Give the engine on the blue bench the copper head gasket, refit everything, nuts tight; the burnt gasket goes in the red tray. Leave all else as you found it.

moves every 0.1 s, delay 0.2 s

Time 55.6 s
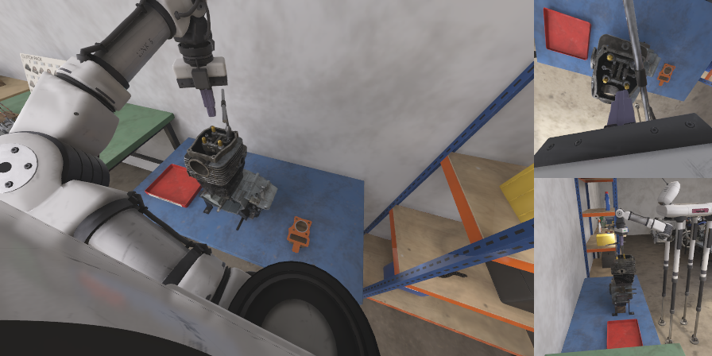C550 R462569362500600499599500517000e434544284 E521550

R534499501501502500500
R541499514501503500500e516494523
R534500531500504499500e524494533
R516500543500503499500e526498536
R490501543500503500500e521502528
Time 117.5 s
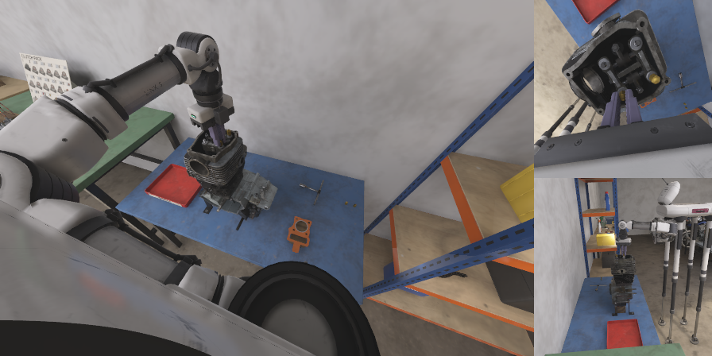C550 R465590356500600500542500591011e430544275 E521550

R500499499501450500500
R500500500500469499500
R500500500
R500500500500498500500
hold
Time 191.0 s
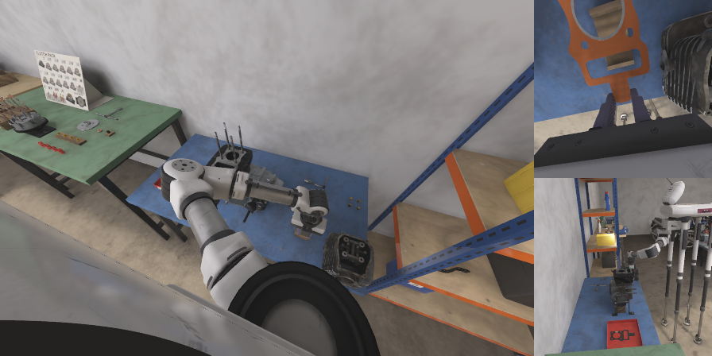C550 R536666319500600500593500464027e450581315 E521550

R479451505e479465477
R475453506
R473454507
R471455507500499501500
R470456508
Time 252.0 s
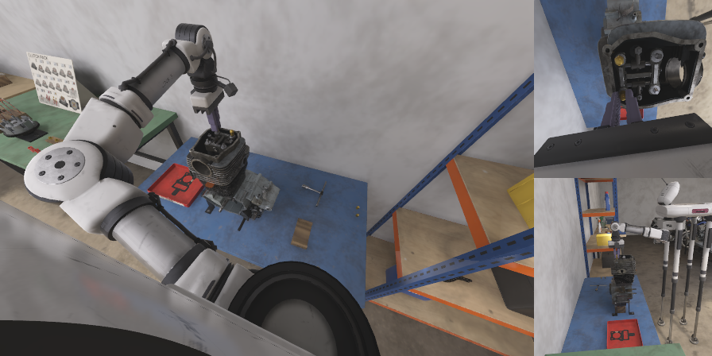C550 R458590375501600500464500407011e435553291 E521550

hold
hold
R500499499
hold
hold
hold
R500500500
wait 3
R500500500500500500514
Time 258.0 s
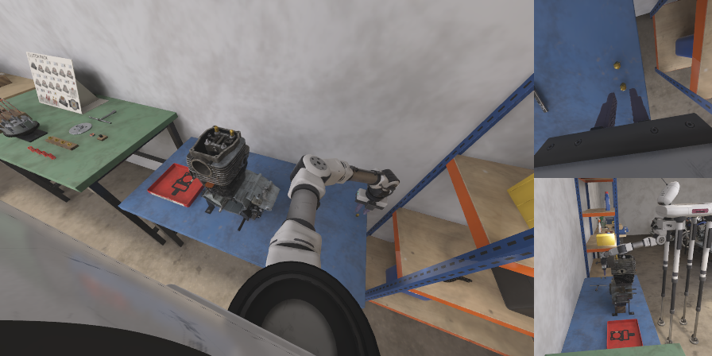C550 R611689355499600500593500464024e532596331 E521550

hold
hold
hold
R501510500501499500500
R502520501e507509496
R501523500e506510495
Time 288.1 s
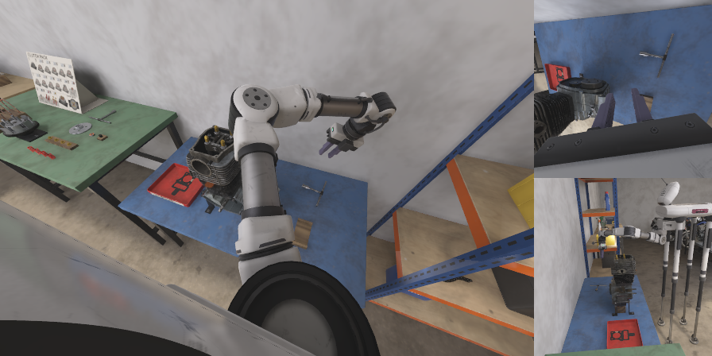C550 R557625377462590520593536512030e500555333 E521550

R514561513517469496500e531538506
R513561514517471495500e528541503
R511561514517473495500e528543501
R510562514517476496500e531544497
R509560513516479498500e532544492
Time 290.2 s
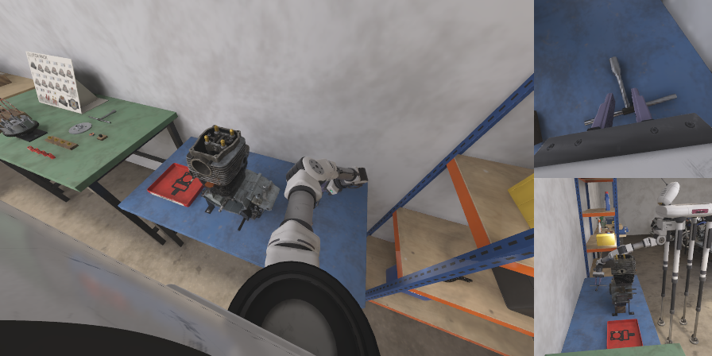C550 R566694390453582532556500583030e529599331 E521550

R498509501
hold
hold
R500499500500500500470
hold
hold
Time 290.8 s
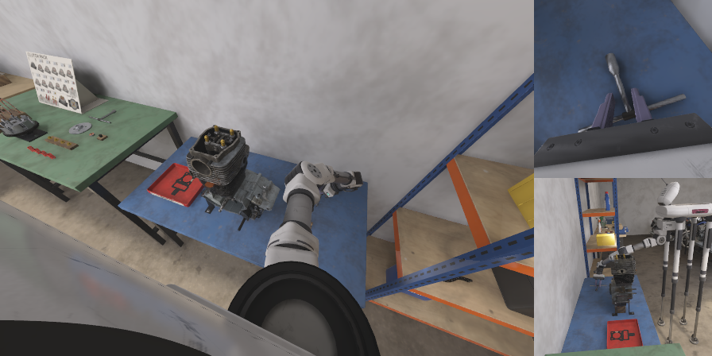C550 R565698391453582533557500582030e529602331 E521550

hold
hold
hold
hold
hold
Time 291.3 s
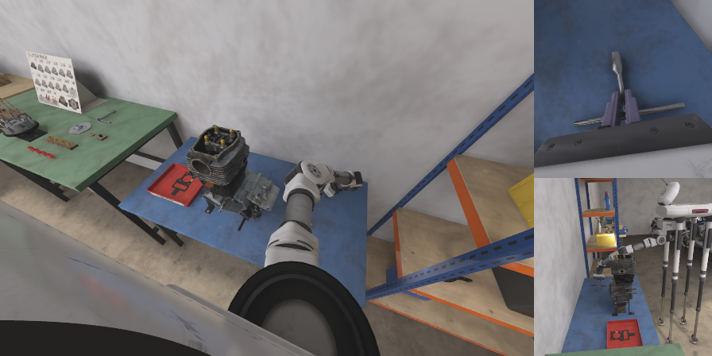C550 R565698391453582533557500582009e529602331 E521550

R500488500
R500474500e494481507
R500459502500499499500e489469509
R500449502499499498500e483465509
R500442503499498495500e478464509
R500438505498497492500e475462507
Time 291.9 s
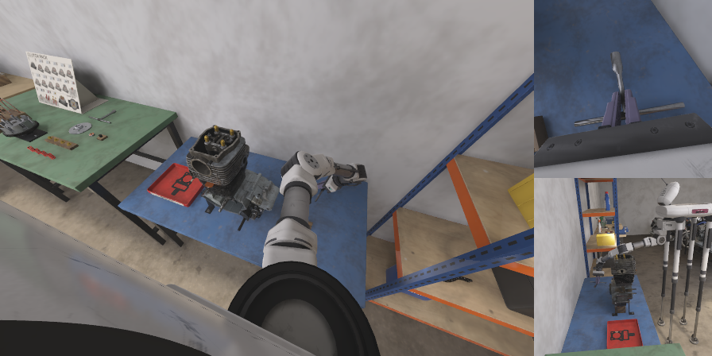C550 R565682391454583532557499582009e523590334 E521550

R499437506498496490500
R499437506498496489500e473465502
R498438505498496488500e473466500
R498437505498496487500e473469498
R496438505498496486500e471472496
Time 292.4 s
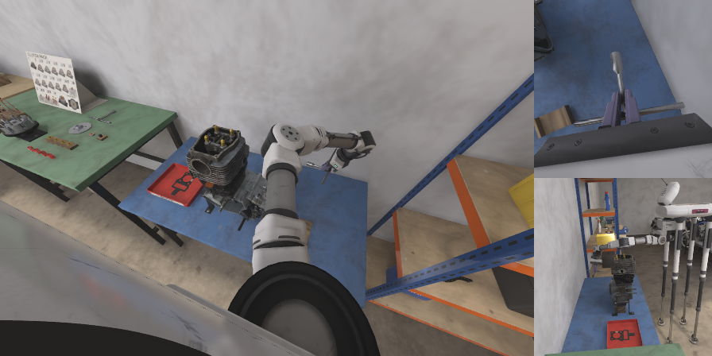C550 R565650394469591527551492586009e508571336 E521550

R494439505498495485500e468475493
R491439504498495483500e466478492
R488439502497495481500e462482490
R483441500497494479500e457486487
R477444498497494478500e453490484
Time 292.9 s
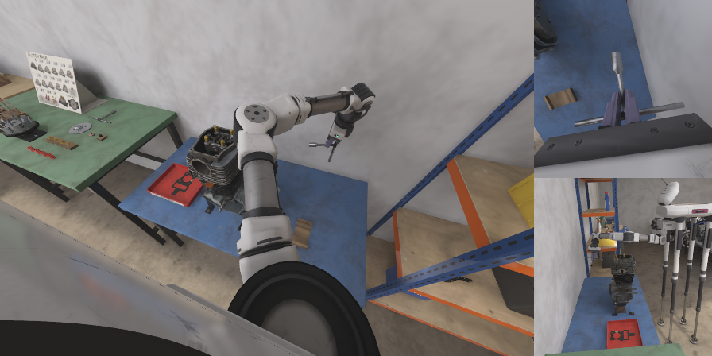C550 R561616396496597522539481590009e490558332 E521550

R471448496497494477500e449496481
R465451493497494477500
R459457490497495477500
R455461488497495478500
R452466487496495480500e453516471
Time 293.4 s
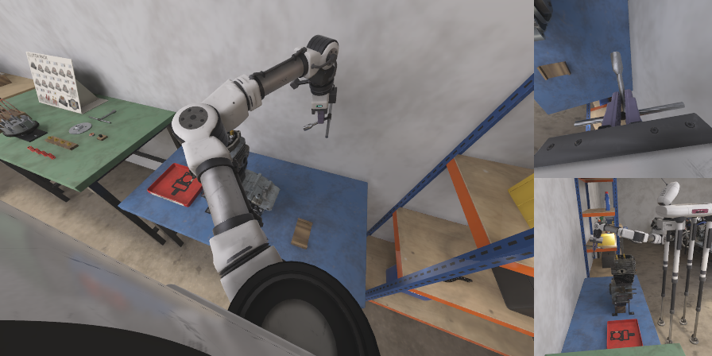C550 R545589393534592520519473594009e463557321 E521550

R450469485496496481500e457517469
R448472484497497483500e461518468
R446475483497497484500e466519469
R446476482496497485500
R446477482496498486500
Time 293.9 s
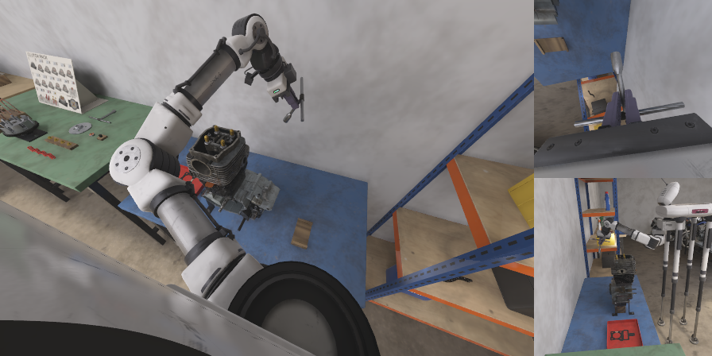C550 R518572384561577519502474597009e441566304 E521550

R445478482497498487500
R444480482497498487500e481512473
R443482483496498488500
R443484485497498490500
R447492489498499492500
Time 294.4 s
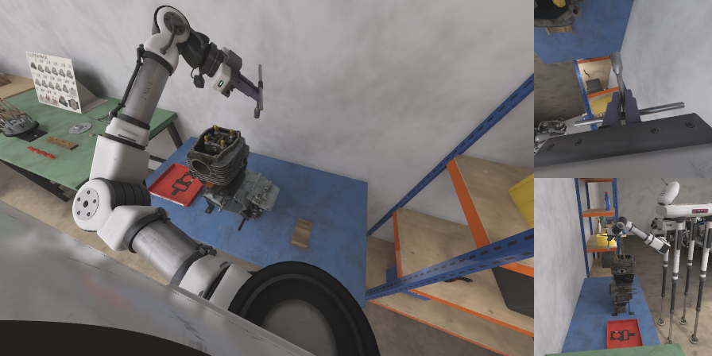C550 R488560374577561519492480598009e430574290 E521550

R451499495498500495500
R455507500
R461512503499500499500
R474516504e499502497
R488516503
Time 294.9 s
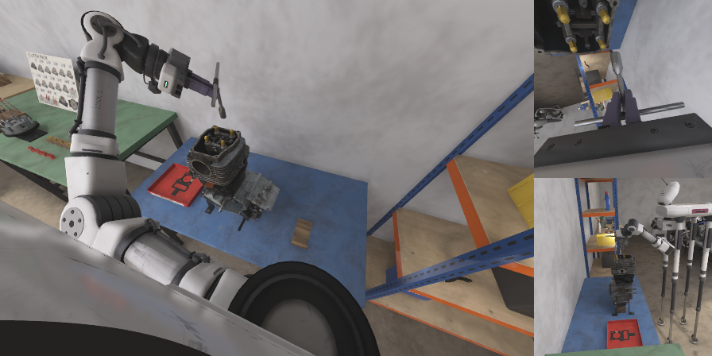C550 R463560371582555518490482598009e428577286 E521550

R496511501
hold
hold
hold
hold
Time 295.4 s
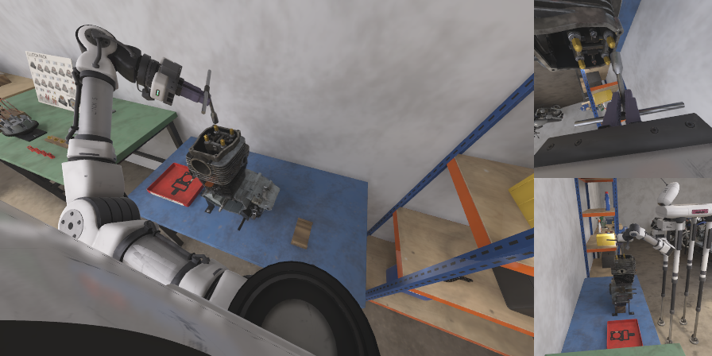C550 R460563371582555518490483598009e427577285 E521550

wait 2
R500503501
R499507501
R498509501500500499500
R498508500
R499505498
R500502497
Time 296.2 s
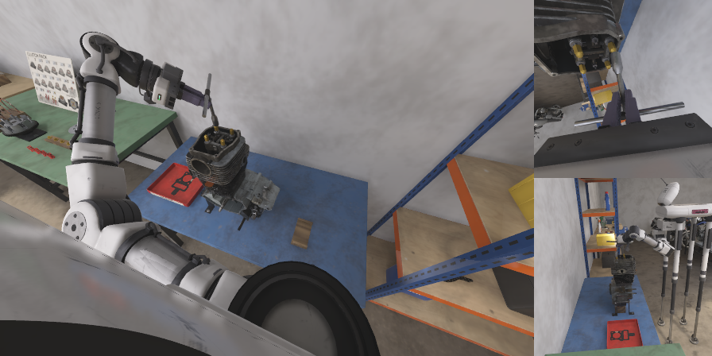C550 R459567372582554518489483598009e427579285 E521550

R500501503e500496499
R500501508e503495505
R500501502e501500501
R501502495e497505494
R500502499
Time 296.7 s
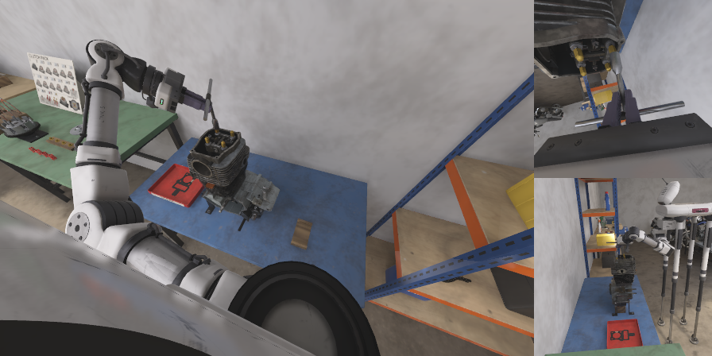C550 R459569372582554518490484598009e427580285 E521550

R500501507
R500500502
R501501495
R500500501500499499500
R499499510496500499500
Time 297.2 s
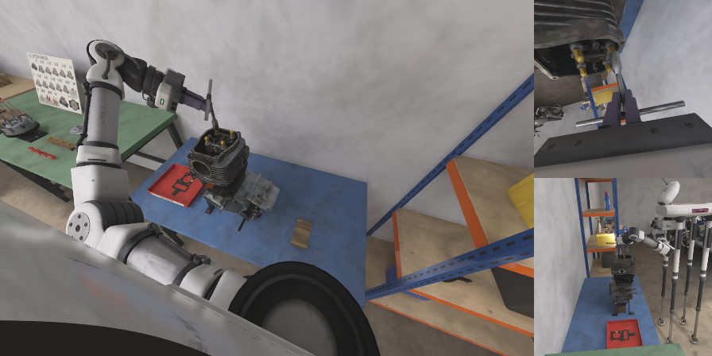C550 R459570371582554519489483598009e427581284 E521550

R499499513492500500500
R499500510492500499500
R499500505493499499500
R500500502495499500500
R500501501497499500500
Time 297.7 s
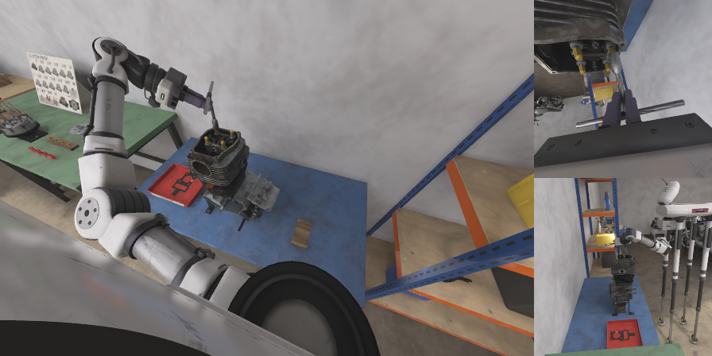C550 R458570375583555510490497599009e430577291 E521550

R500501500
R500502500
R500502500
R500502500
hold
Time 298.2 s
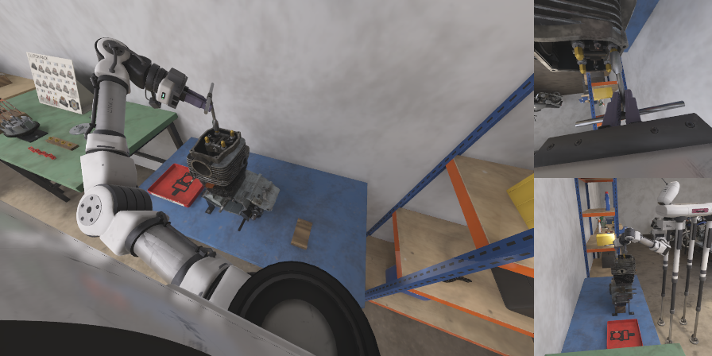C550 R458571375583555509489500599009e431577291 E521550

hold
hold
R500502500500501500500
R500504500500501500519
R500504500
hold
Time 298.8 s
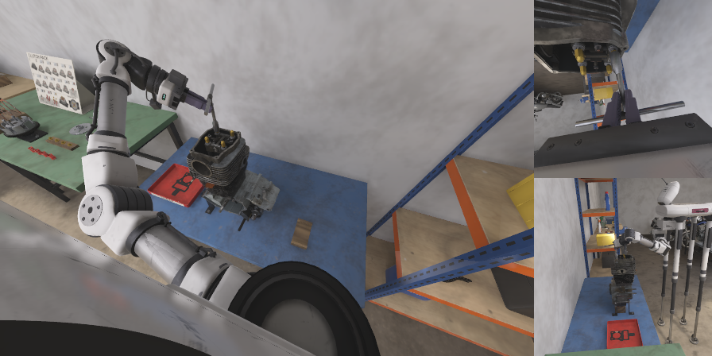C550 R458572375583555509490500599009e431577292 E521550

hold
hold
hold
R499499500
R490493499
R482486498500500502500
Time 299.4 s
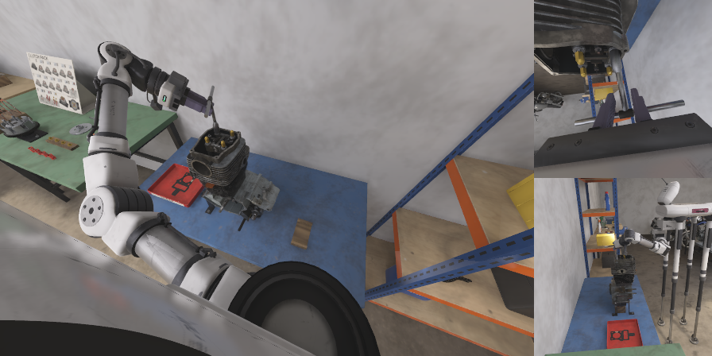C550 R458572375583555509490500599028e431578291 E521550

R488483494498500516500e502464499
R502483492497500531500e502446492
R518485490497500542500e506436488
R527490490496500548472e515436492
R529495490496500547500
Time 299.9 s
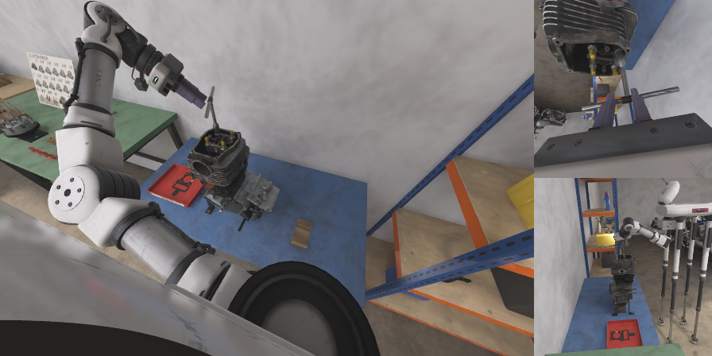C550 R457565372556583506490500599028e432557289 E521550

R530500491496501541500e521466508
R519511495498500526500e511485506
R506517499499500510500e502497501
R499513500e498503499
hold
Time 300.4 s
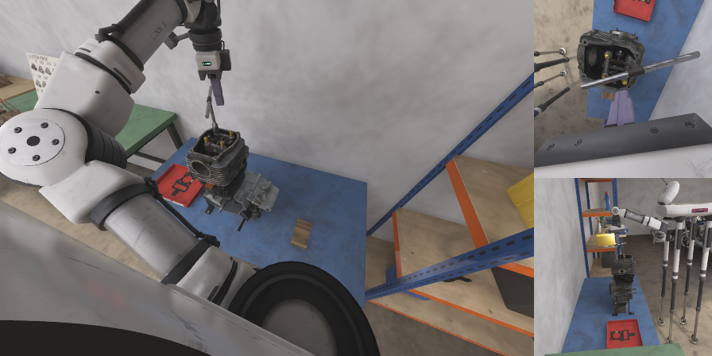C550 R467567368500600500490500600000e439540290 E521550

hold
R500500499
R498500498
R491501493
R481501488501501500500
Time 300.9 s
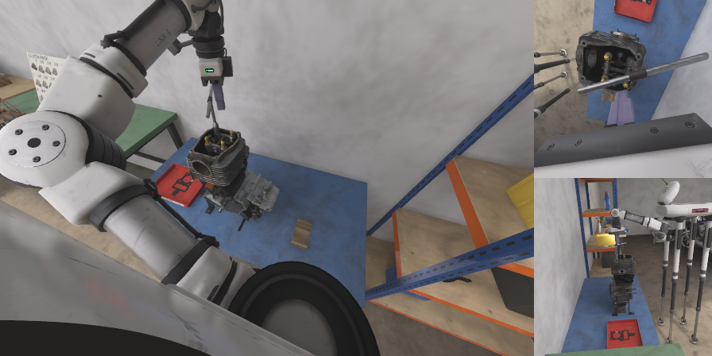C550 R467568368500600500490500600000e439541290 E521550

R467500492501502500500
R457500502500504500500
R461501521499504500500e505503510
R475501537500504500500e517499528
R499499544500504500500e527497538
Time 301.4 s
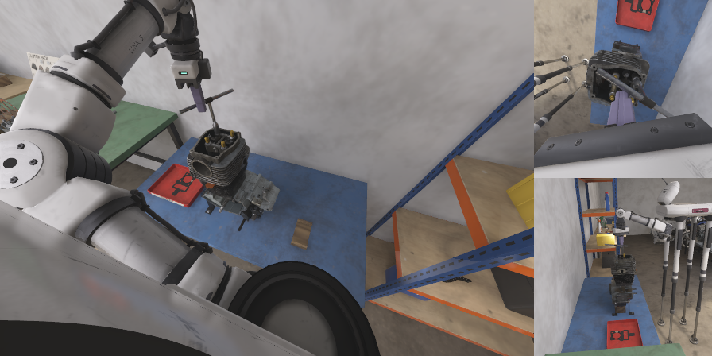C550 R451569369501600500495500600000e436544287 E521550

R520499541500504501500
R538500524501505501500
R546500504501505501500
R540499481501504500500e492498489
R526500464500504500500e481497475
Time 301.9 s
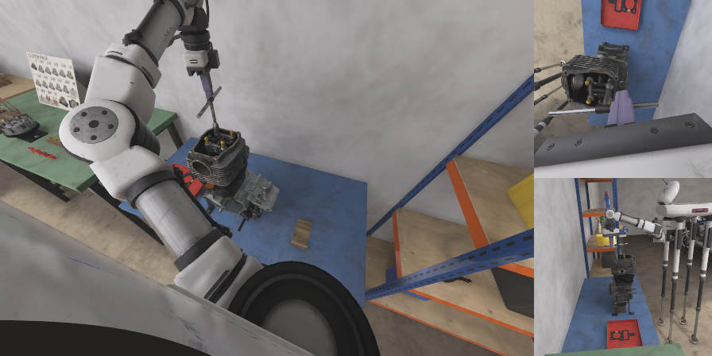C550 R461569383500600500503500600000e447543301 E521550

R503500457500504500500e474500466
R482500459500504500500e474504464
R464500475499504499500e480506472
R456500494499504499500e490505487
R461500518499504500500e503504507
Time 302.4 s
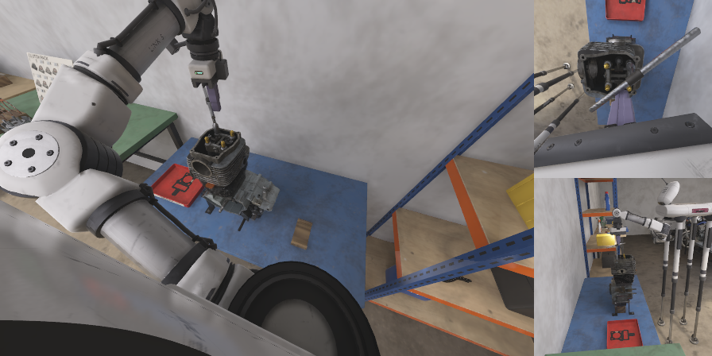C550 R460569365500600501511499599000e435544286 E521550

R473501535499504500500e516501527
R496501544500504500500e526498539
R517500542500504501500e530498538
R535499526501504501500e523498527
R545499507501504501500e511498511
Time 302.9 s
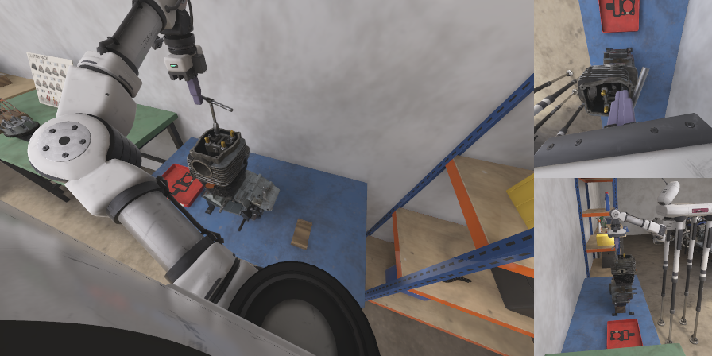C550 R451569381501600500518500598000e444545299 E521550

R541500484501504500500e494499493
R529500466501505500500e481500478
R504500457500504500500e474502468
R484500458499504500500e473505463
R466500472499504499500e479504469
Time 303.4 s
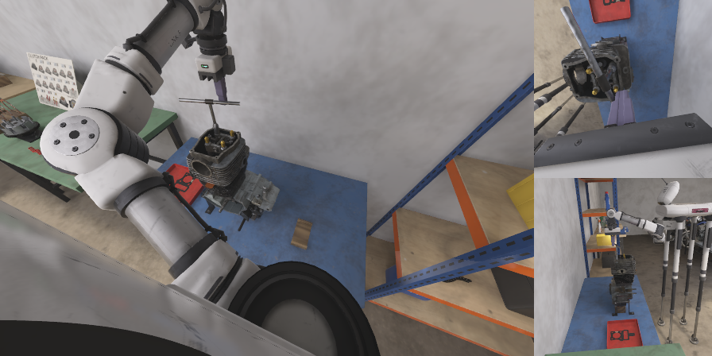C550 R467569372499600501526499597000e440544294 E521550

R456500491499504499500e490495478
R459500516499504500500e504493500
R470500534500504500500e515496522
R493501544500504500500e525499537
R515500543500504501500e530499540
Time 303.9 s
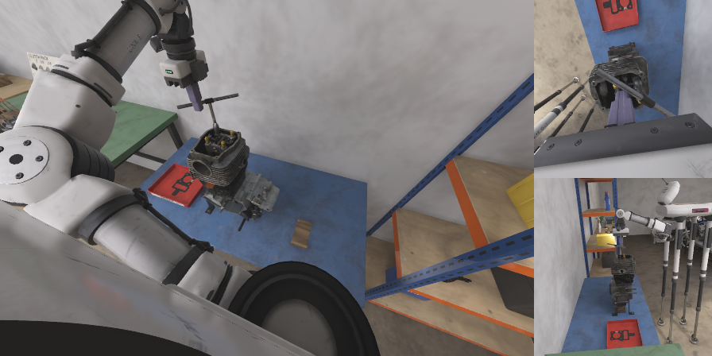C550 R449569372501600501533499594000e438543289 E521550

R535500529500504501500e524499529
R545500510501504501500e512498513
R542500486501505500500e495499494
R530500467500505500500e483499479
R507500457500504500500e475500468
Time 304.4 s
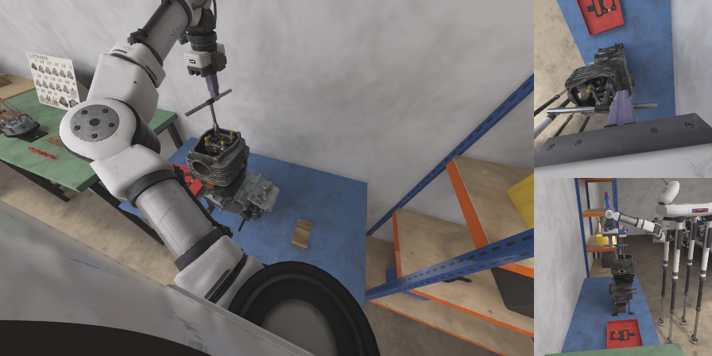C550 R465569381500600500541500591000e446543300 E521550

R487500457500504500500e473503463
R467500471499504499500e479505470
R457500488499504499500e487506481
R462501503499503500500e496504496
R474501511500502500500
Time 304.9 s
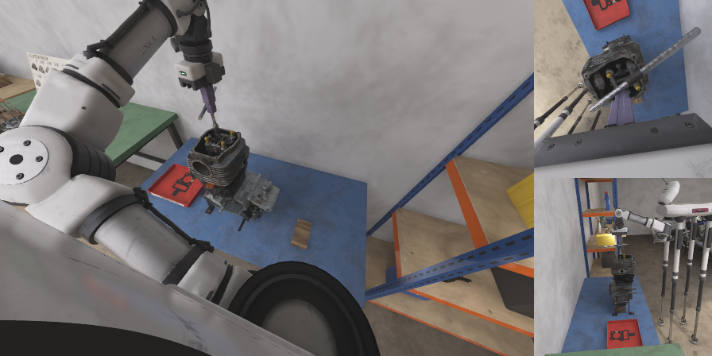C550 R456569365500600501548499588000e435544285 E521550

R487500509500501500500
hold
hold
R500500500
hold
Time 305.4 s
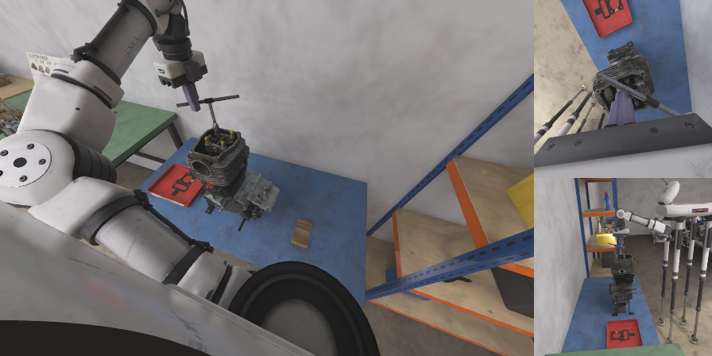C550 R449569368500600501550499587000e435545286 E521550

R504497498
R510492493500500500540
R514486496500500500540
R514481505500500500540
R514487516499500500540
R514501524499500501540e517496522
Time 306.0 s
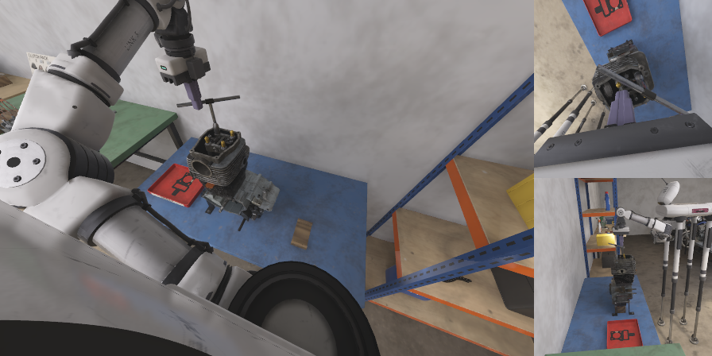C550 R453565367500600501550499587003e437542288 E521550

R511513521500500501540e510502516
R505519510500500500540e500507505
R501516502500500500540
R500507500501500500532
hold
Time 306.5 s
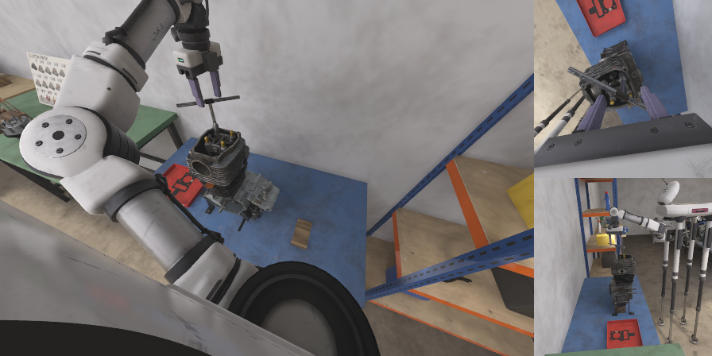C550 R458568375500600499550501587075e441543294 E521550

hold
R500500500500504500500
R500500500499523500500
R500500500499543500500
R500500500499553500500e499504501
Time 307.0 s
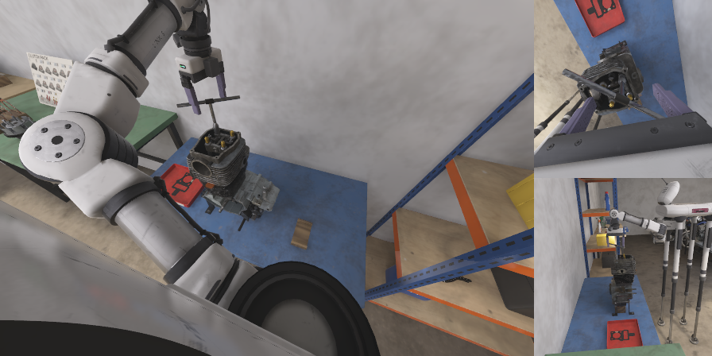C550 R458569375500600500555500584100e440544294 E521550

R499500500500555500500e500494497
R500500500500555500500
R500500500499555500500e500504501
R500501500499555500500e500502501
R500500500500555500500e501494499
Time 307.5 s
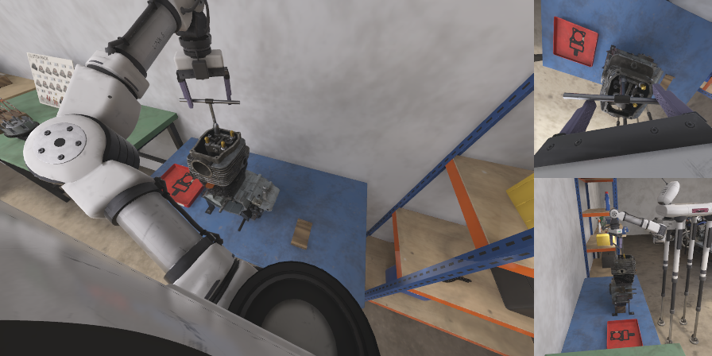C550 R458569375500600500600500501100e440546295 E521550

R500500501500555500500
R500500501500556500500e500503503
R501500501500556500500e501497501
R501501501500556500500e501495498
R501501501500557500500
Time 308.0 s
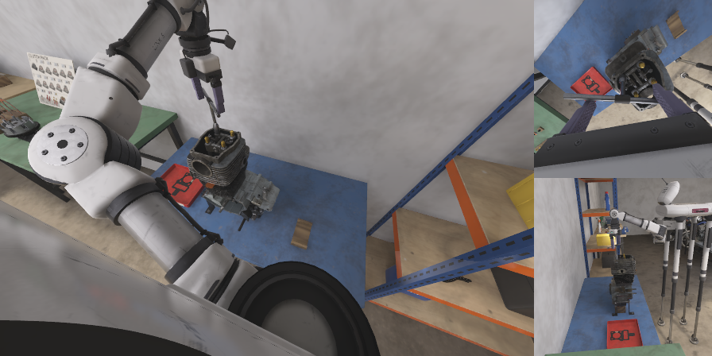C550 R458569375500600500553500415100e440545295 E521550

R501501501499558500500e500505503
R502501501499558500500e501496499
R501501501500557500500e500496497
R501501501500550500500
R501501501499540500500
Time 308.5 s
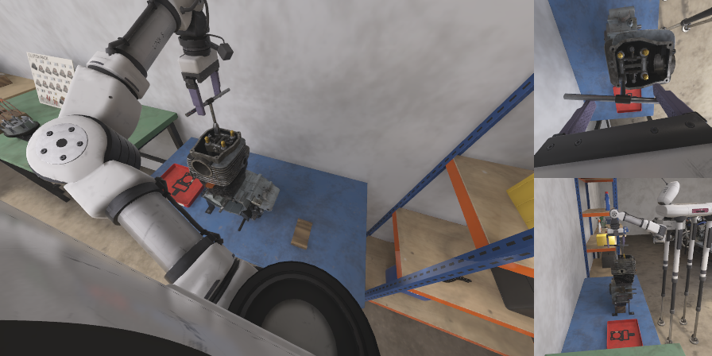C550 R458569375500600500459500409101e440544294 E521550

R502501501500528500500
R501501501500519501500
R501501501500515501500e501498500
R501501501500514501500
R501501501500514501500
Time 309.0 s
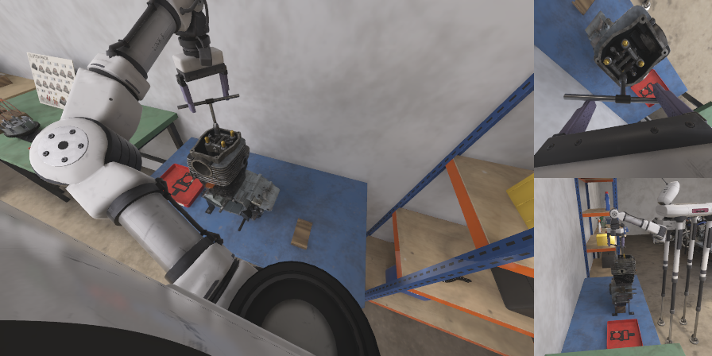C550 R458569375500600500423500436101e440546295 E521550

R501501501499514500500
R502501501499513501500
R502501501500513501500
R501501501500513501500
R501501501500512501500
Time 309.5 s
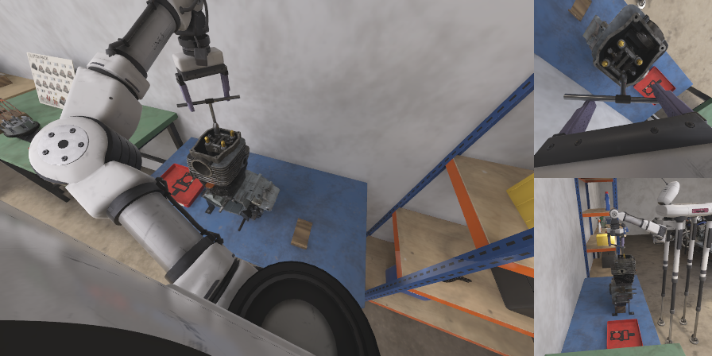C550 R458569375500600500417500444101e440546295 E521550

R501500501500512501500
R501500501500513501500
R501500501500516501500
R501500501500519501500
R501500501500521501500
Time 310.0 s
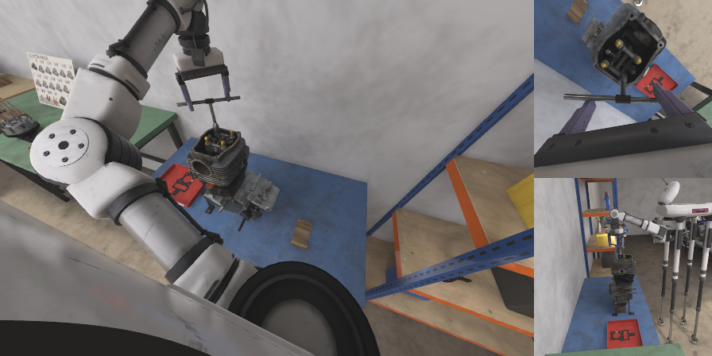C550 R458569375500600500413500450101e440546295 E521550

R501500501500521501500
R501500501500521501500e501499502
R501500501500521501500
R501500501500522501500
R501500501500522501500
